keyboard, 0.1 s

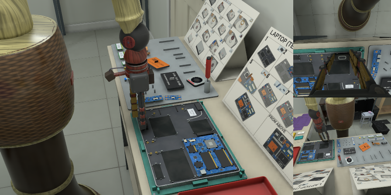R -48 636 826, 0 100 0, -20 0 98, 55. Camera 1539, -3 56 83, 100 5 0

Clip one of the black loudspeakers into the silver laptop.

> x6
